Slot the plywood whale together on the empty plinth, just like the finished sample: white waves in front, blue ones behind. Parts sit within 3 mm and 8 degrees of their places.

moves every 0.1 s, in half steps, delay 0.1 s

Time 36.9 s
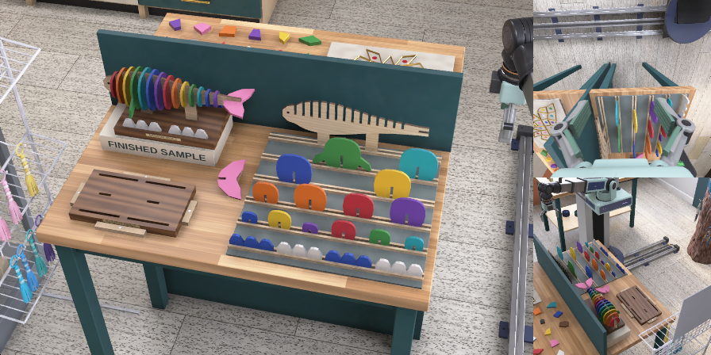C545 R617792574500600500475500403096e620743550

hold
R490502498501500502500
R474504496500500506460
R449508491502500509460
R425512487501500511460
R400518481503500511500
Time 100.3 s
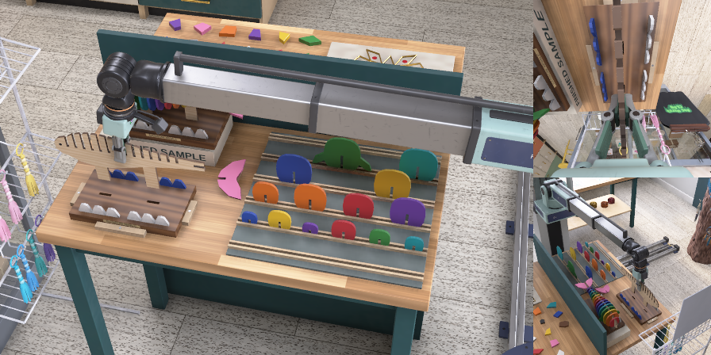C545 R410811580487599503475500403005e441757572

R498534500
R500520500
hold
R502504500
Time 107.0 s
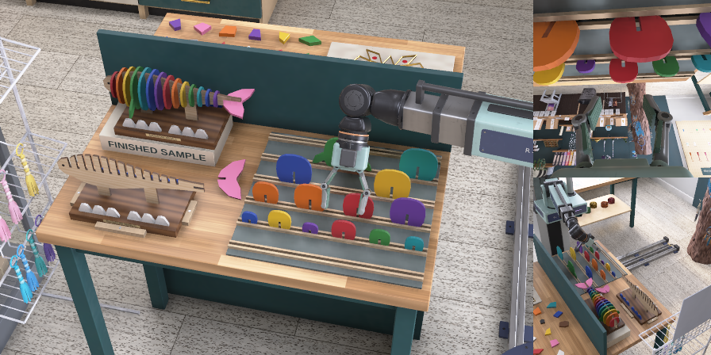C545 R531824547484579441597500475066e563777570

R500510500
hold
hold
hold
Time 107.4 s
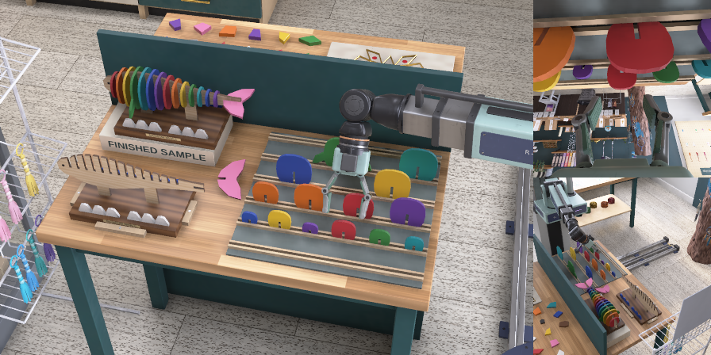C545 R531827547485579441597500475066e563779570

R500516500
R500532500
R500548500
R502552500
R502546500
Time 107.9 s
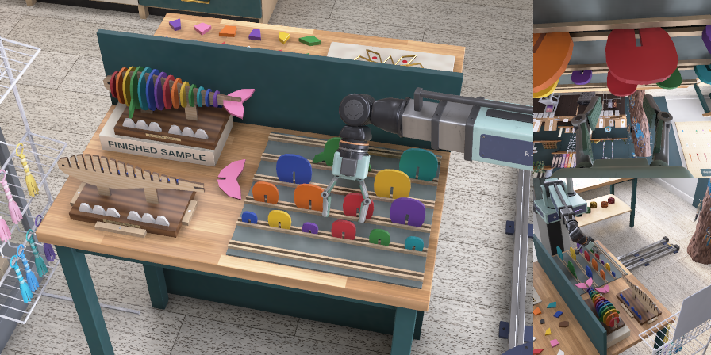C545 R531829547485579441597500475066e563783570

R500538500
R500522500
hold
hold
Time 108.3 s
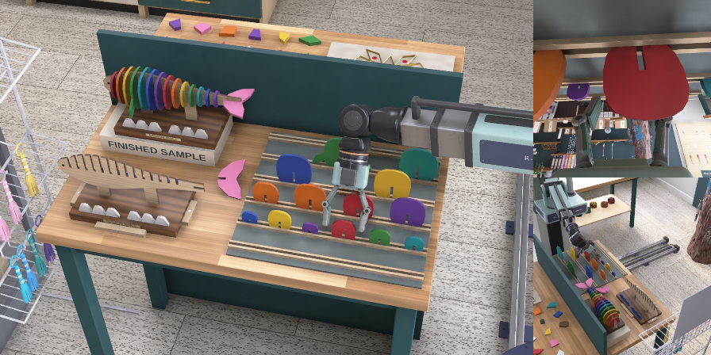C545 R531837547485579441597500475066e563788570

R500500500502500500460
R500500500502500500460
R500500500500500500460
R500500500500500500460
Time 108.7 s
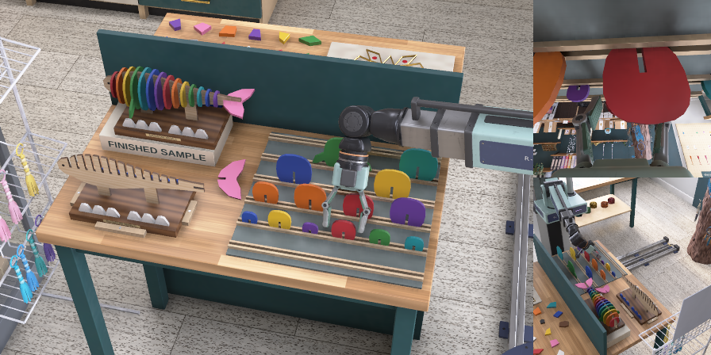C545 R531838547485580442597500475058e563788570

R500502500500500500490
R500500500500500500490
R500500500500500500490
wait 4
R500486500
R498468500
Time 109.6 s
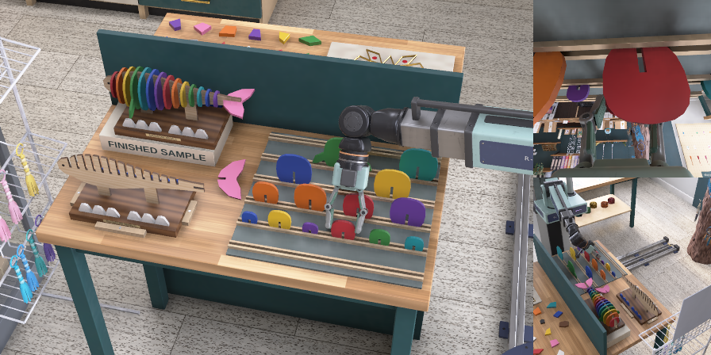C545 R531838547485580442597500475052e563788570

R487440503500510500500
R469420507500520500500
R441410514500530500500
R414412521500536500500
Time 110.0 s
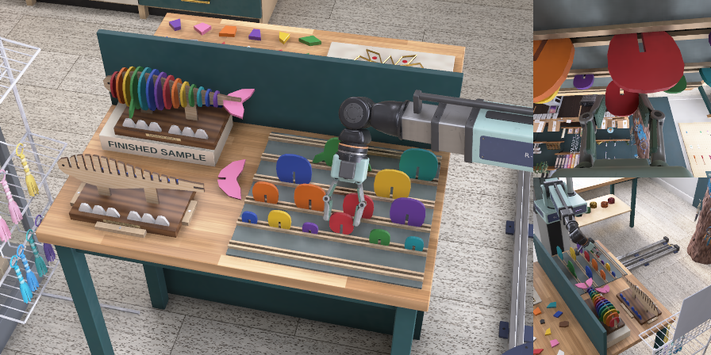C545 R530830547482580443596500471052e563782570

R390424528500538500500
R377438531498538500500
R370452531498538500500
R366460534500540502500
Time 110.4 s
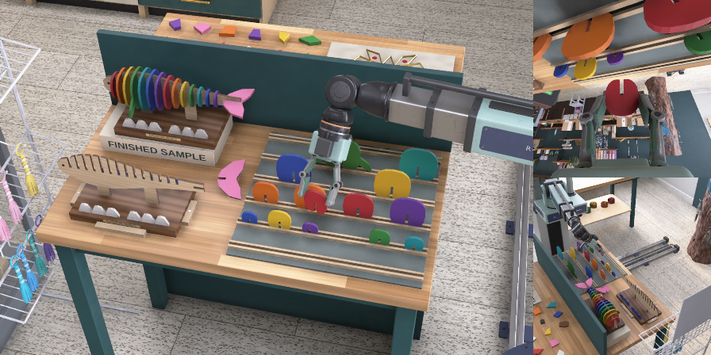C545 R514817551472580448588500452052e553771571

R364468533500540502500
R364472533500540502500
R362476533500540502500
R363478535500540500500
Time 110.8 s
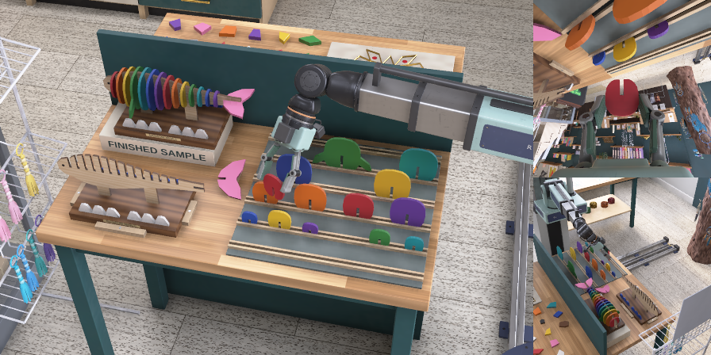C545 R492811557460580455575499434052e538766573

R363480535502540500500
R363480535502540500500
R361480535501538502500
R363480537500538502500
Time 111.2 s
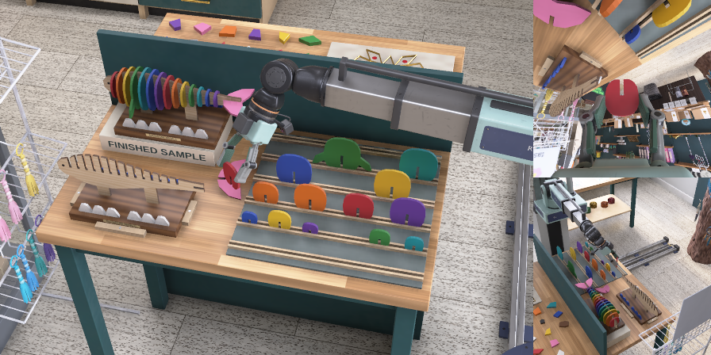C545 R472808562453580464560499420052e520763574

R363480535500538502500
R363480535500540500500
R364480533500540500500
R363480535500540500500
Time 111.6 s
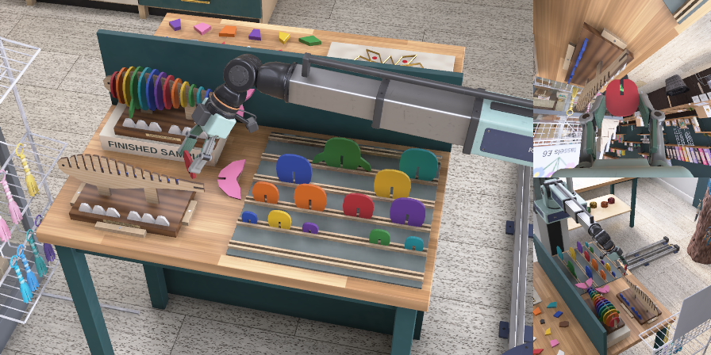C545 R447804569445580476539500408052e502760575

R363480535500540500500
R363480535502540500500
R363480535502540500500
R363480535501538502500
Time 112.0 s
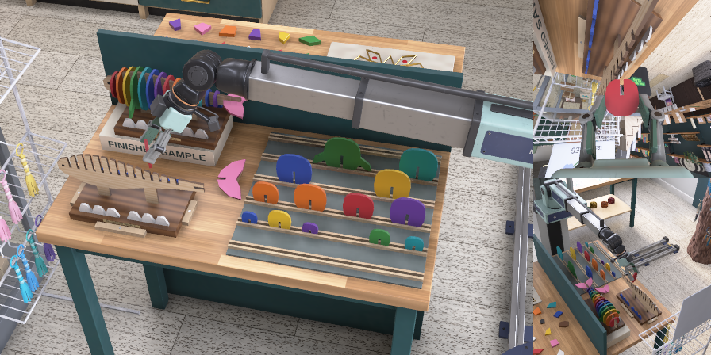C545 R424801574441580489517499401052e481757574

R363480535500538502500
R363480535500538502500
R363488535500538500500
R367498534500536500500
